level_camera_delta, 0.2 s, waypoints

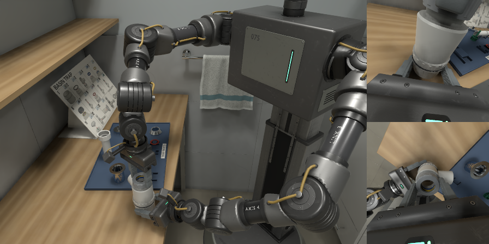R -142 595 599, 1 100 0, -76 1 65, 55. L -139 711 597, -80 35 49, 52 -1 85, 65. Base. Camera 729, -1 54 84, 100 2 0

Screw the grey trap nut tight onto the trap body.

R500500499501607502490 L501500501500500500490 B500500500
